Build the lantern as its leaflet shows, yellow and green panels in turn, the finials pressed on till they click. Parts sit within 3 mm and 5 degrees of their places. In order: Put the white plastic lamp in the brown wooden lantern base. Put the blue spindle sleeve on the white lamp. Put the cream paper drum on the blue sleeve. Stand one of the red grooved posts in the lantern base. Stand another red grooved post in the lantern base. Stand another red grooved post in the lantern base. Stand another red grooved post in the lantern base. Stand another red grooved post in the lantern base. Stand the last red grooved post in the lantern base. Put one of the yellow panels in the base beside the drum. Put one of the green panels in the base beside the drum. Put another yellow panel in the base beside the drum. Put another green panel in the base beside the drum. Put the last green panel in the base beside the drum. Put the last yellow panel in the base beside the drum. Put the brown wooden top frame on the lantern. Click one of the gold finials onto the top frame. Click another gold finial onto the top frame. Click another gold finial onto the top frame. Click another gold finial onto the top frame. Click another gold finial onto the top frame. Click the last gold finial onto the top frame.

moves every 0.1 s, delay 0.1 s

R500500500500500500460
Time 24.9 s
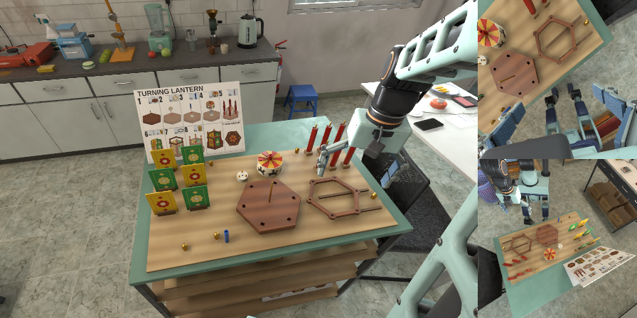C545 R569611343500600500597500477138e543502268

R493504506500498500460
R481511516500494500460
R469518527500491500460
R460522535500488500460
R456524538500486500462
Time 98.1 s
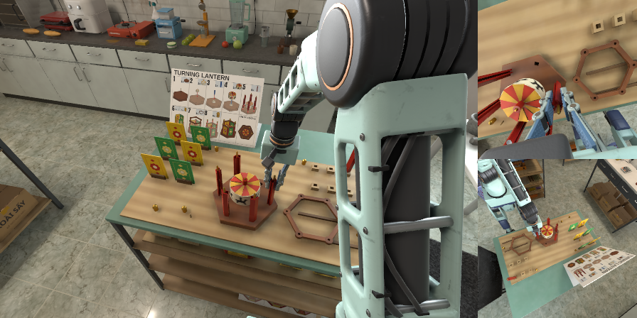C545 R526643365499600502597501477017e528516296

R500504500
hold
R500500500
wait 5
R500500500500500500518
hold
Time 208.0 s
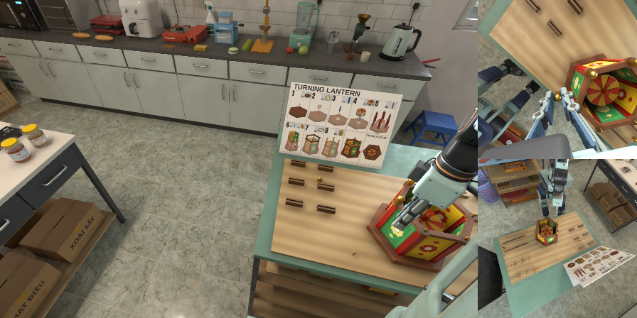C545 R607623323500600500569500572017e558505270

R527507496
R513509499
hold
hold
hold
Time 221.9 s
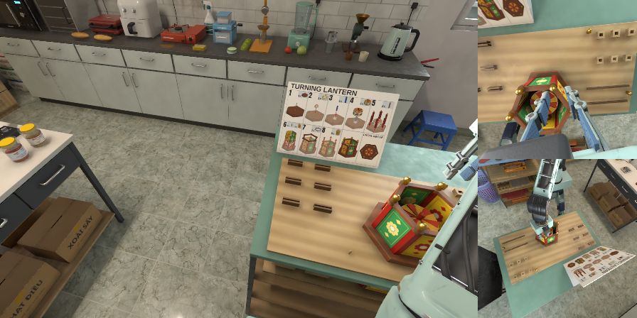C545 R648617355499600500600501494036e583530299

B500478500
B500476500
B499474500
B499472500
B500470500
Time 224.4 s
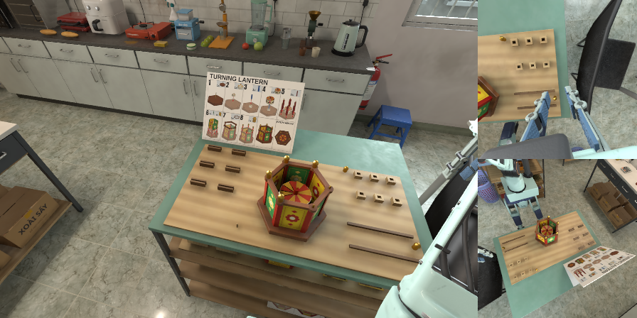C545 R648617355499600500600501494036e584530299

B499480500
B499483500
B500486500
B500488500
B500491500
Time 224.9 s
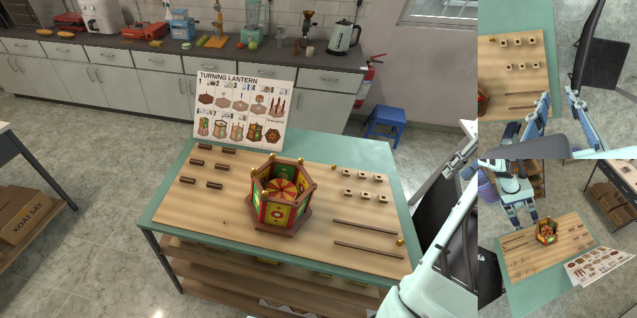C545 R648617355499600500600501494036e583530299

B500494500
hold
hold
hold
hold
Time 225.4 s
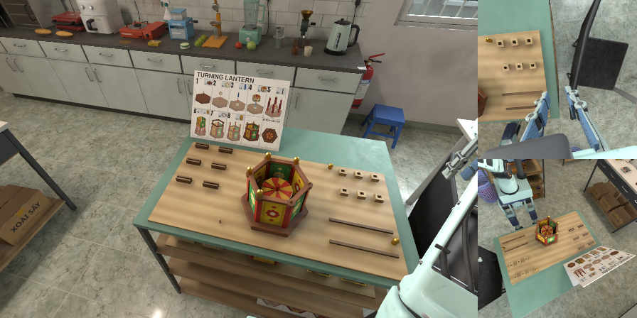C545 R648617355499600500600501494036e582530299

hold
R491507509500496500500
R481515520500491500500
R472522529500487500500
R469526534500486500500
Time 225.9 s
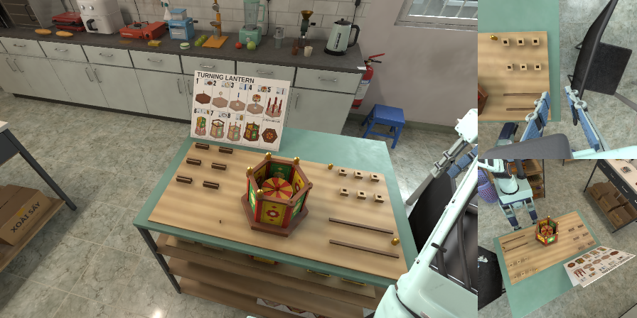C545 R641622362499600500600501506036e580532302

R466528536500485499500
R465528538500484499500
R465528537500483500500
R465528537501483500500
R465528538501484500500
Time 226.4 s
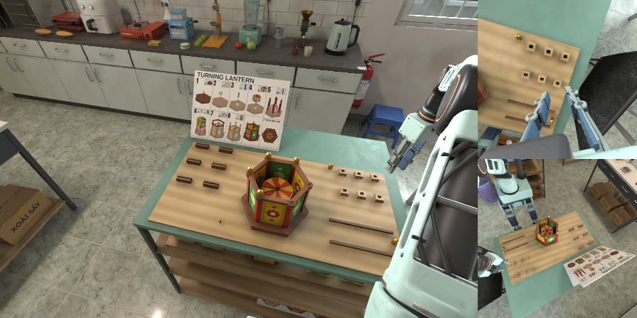C545 R622638382500600500593500536036e575540313

R465528537501484500500
R466528537501484500500
R466528537501484500500
R465528537500484499500
R468526534501485499500
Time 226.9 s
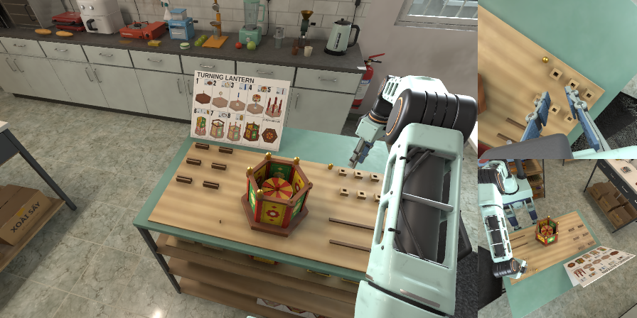C545 R602653402500600499578500563036e569557325

R474521528501488500500
R482515519501491500500
R490508510
hold
R501499501
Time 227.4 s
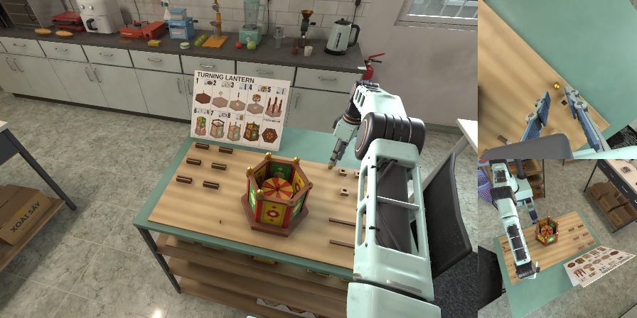C545 R593660411501600500569500573036e566568330

hold
hold
R496507503
R492515505500499501500
R493524504
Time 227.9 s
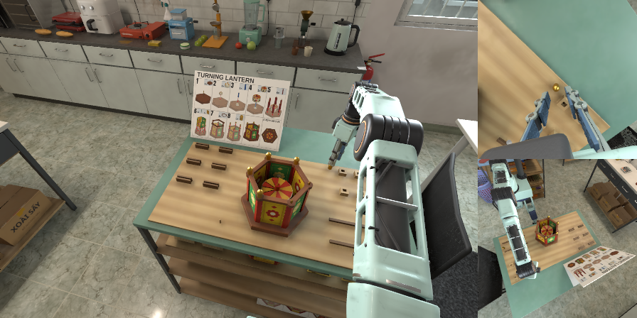C545 R592663412500600500568500573036e566572331

R498527502
R500518500
R500506500
hold
R500500500500501500473
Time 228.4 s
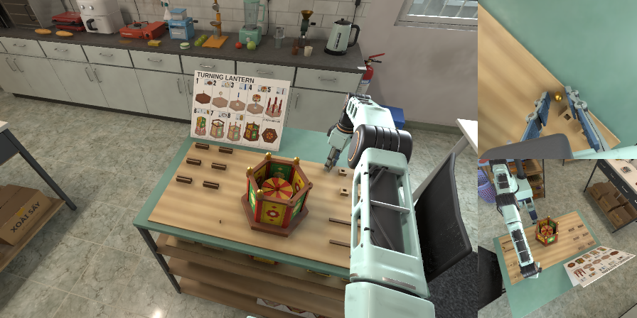C545 R591671413500600500568500573036e566577332

hold
hold
hold
hold
hold
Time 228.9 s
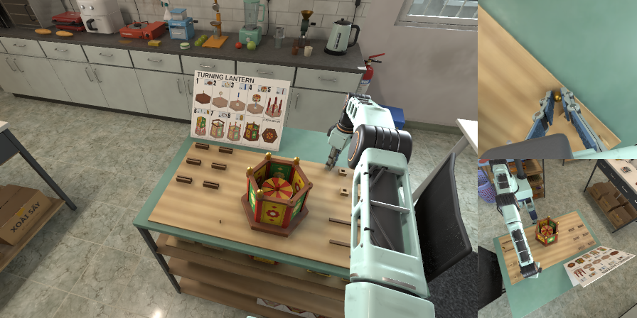C545 R591671413500600500569500573017e566577332

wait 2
R499485499
R497470496
R489460485
R480460472
R474461464
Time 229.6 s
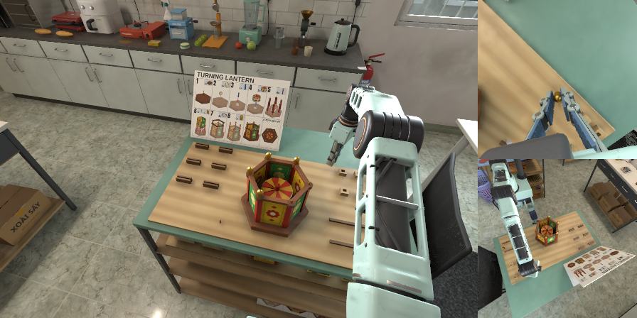C545 R588658408500600501569500573017e563555326

R472464460e479439472
R472467459
R472467460
R472466459
R472466459
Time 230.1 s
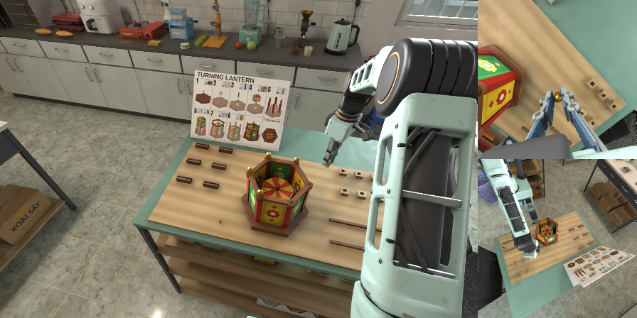C545 R573639387500600502569499573017e552525308

R472468459
R471470459498499500500
R470474459
R471480460498500500500
R479495470
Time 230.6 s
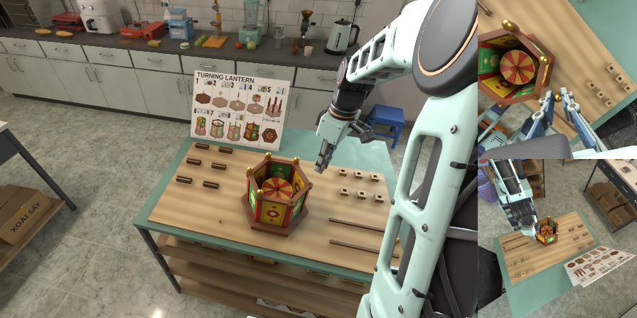C545 R558623364500600501568499573017e545508285

R487509482
R494510493
hold
R500500500
hold
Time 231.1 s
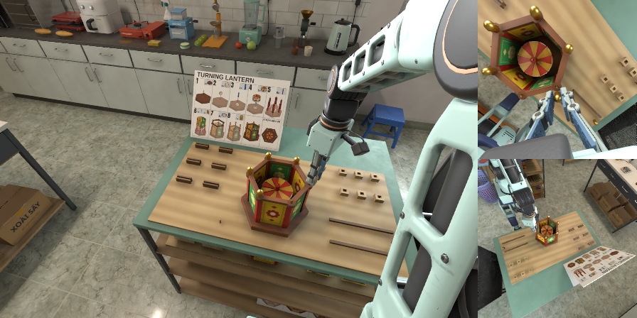C545 R553624357500600500568500573017e543507283

hold
hold
R500500501
R498501502
R496503503
R495503503
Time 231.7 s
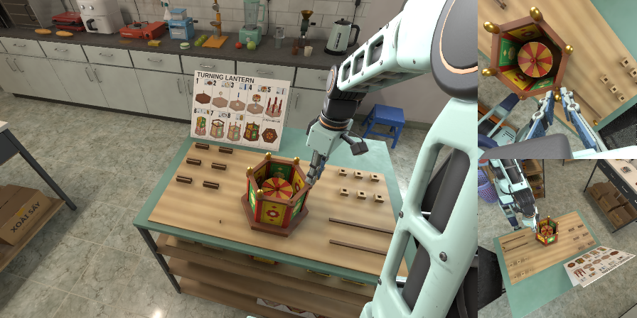C545 R552625358500600500568500573017e543508284

R496502503
R497503502
R499505501
R500506500
R500505500
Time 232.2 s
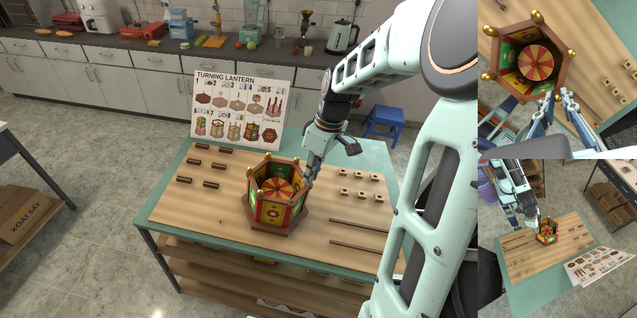C545 R551627358500600500568500573017e543509285

R500505500
R500505500
hold
hold
hold
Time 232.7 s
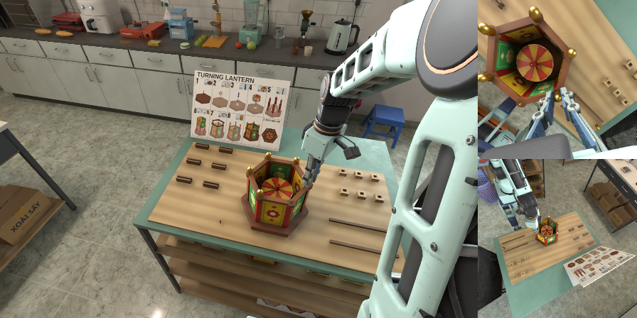C545 R551629358500600500568500573017e543509286

R500501500
R500503500
R500505500
R500506500
R500507499
R500510499
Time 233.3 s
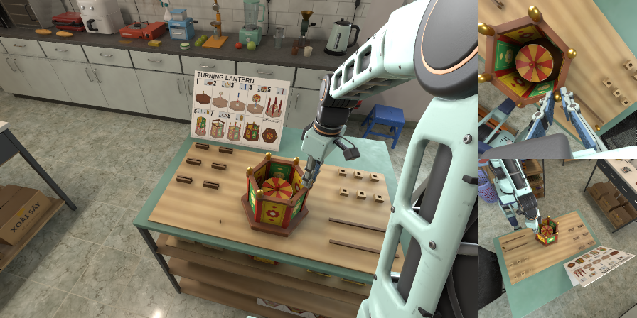C545 R551630359500600500568500573017e543509287

R500512500
R499511499
R499510499
R500501500
hold
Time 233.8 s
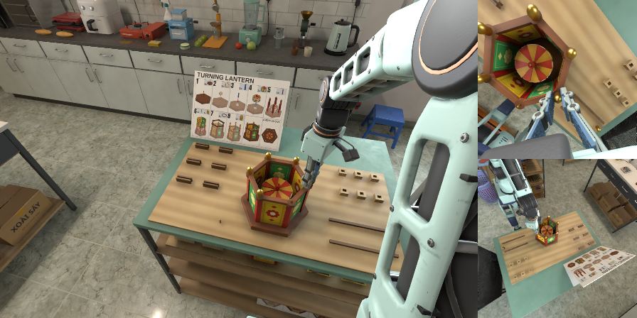C545 R551631359500600500569500573017e543510287

R500501500500500500500
hold
hold
hold
R499501499500500500519
hold
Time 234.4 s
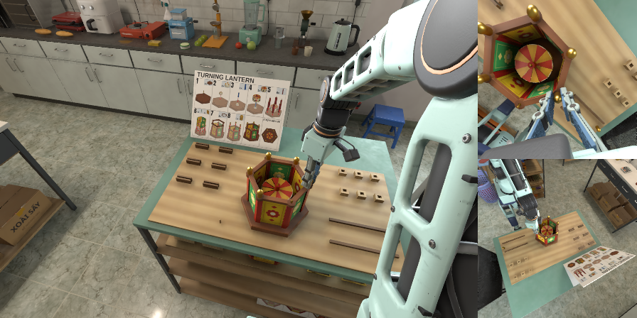C545 R551631359500600500569500573017e543509287

hold
hold
hold
hold
R500495500
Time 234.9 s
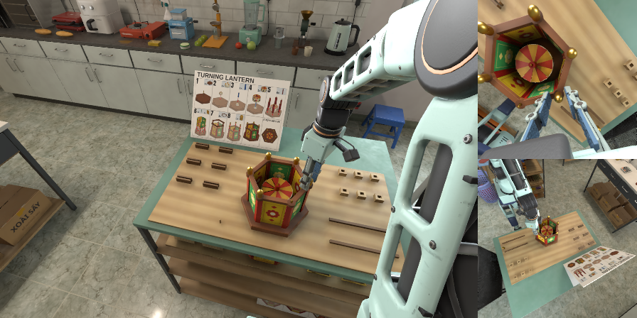C545 R550631359500600500568500573035e543509287

R500480500
R507470497500502500503
R524477490500507500503
R539495485500511500500
R548515482499513500500
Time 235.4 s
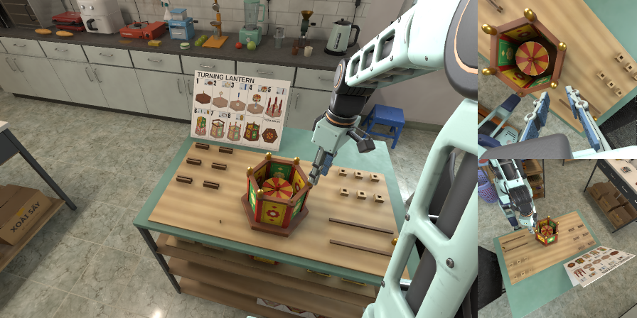C545 R560621355500600501575500566039e545506280

R550529481499514500500
R551534480500515500500
R551533480500515500500
R552533480500515499500
R551533481500514499500
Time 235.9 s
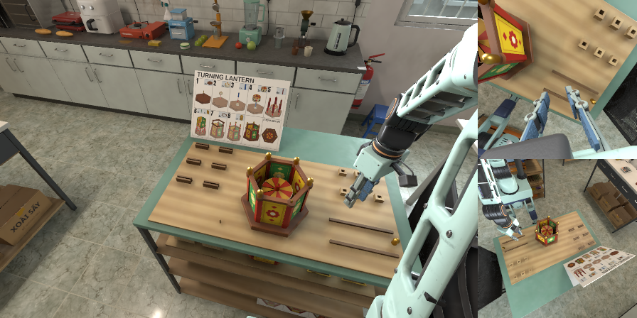C545 R588639344499600500590501543039e555511287

R551533480500514499500
R551533480500514499500
R550532481501514499500
R547530482501513499500
R537524485500510499500
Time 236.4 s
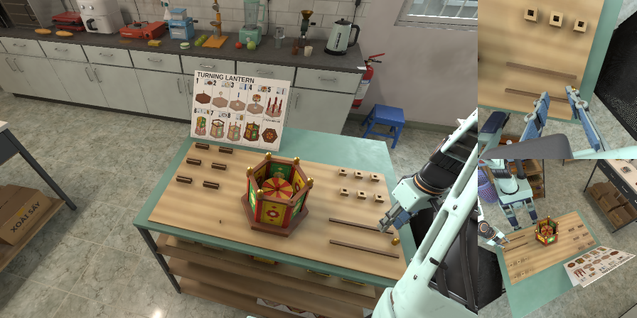C545 R616657334499600500598501518039e572521295

R524516490500507499500
R512507496
hold
hold
hold
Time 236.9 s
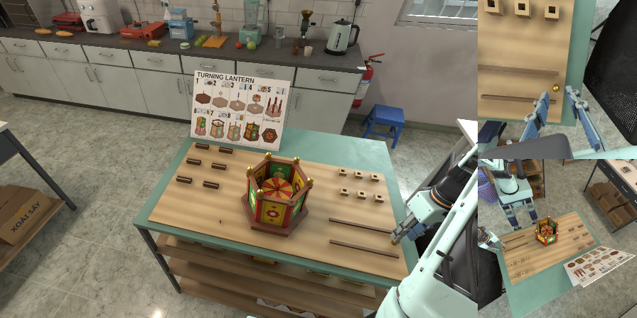C545 R622661331500600500599500512039e577524296

R498506503
R497514505
R497523505
R499526502
R500518500
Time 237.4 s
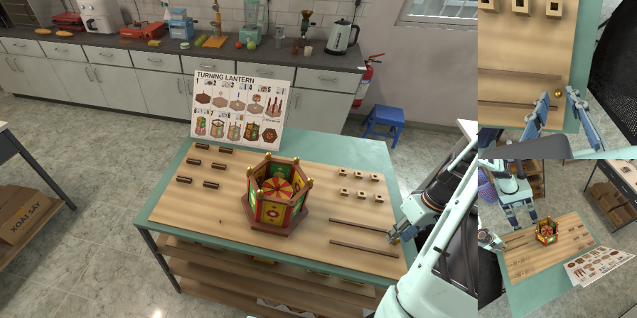C545 R621670333500600500599500512039e580529300

hold
R500500500
R500500500500500500470
hold
hold
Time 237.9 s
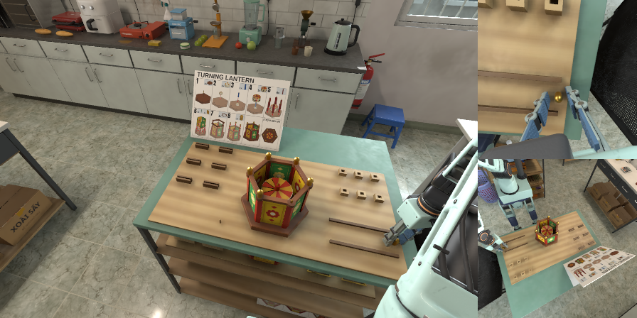C545 R621671333500600500599500512029e580530301

hold
hold
hold
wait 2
R499484500e492491496
R495469501e483481490
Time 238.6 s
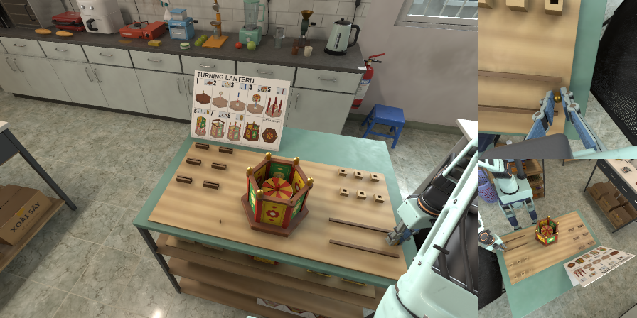C545 R621671333500600500599500512016e579529300

R479463502e473475488
R462465504
R452468506
R447472506
R446474505
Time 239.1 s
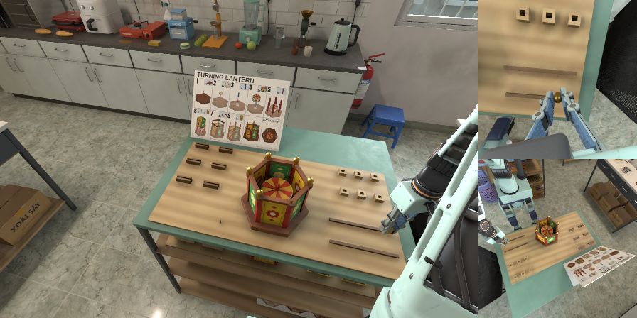C545 R604652335501600501599499512016e561515291

R445474506
R445474506
R446474506
R446474506
R445474506
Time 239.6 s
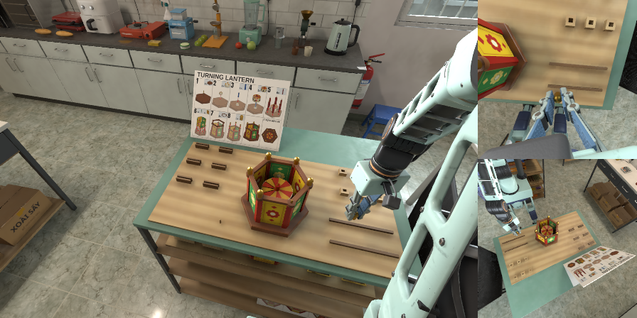C545 R574637338501600501599499512016e545506278

R446475506
R446475506
R447475507
R449479507
R462494505
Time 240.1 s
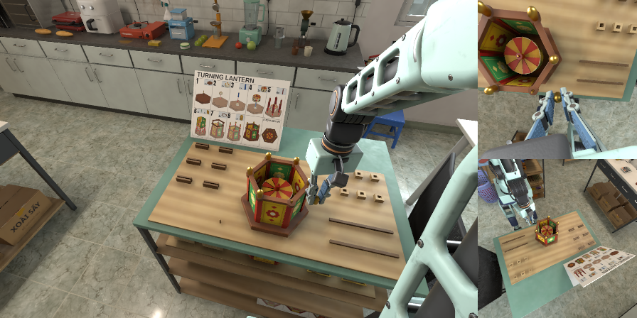C545 R544623341501600501599499512016e538502268

R478508503
R490510501
R497504500500500500500
R500500500
hold
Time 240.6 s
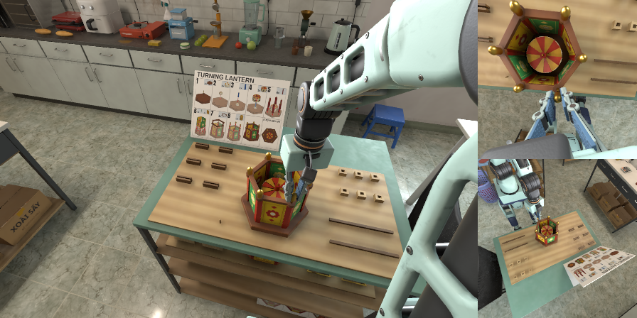C545 R536625341501600500599499512016e537503270

hold
hold
R500501501
R500503503
R500504504
R500504503500500501500
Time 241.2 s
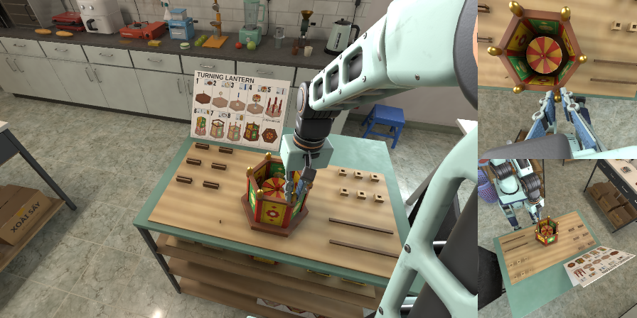C545 R536626342501600500599499512016e537503272

R500505501
R500506500
R500506499
R500505500
R500504500
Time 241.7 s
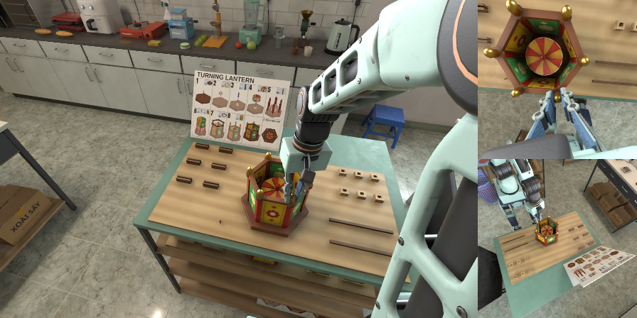C545 R536628343500600500599500512016e537504274

hold
hold
hold
R500501500
R500503500
R500505500
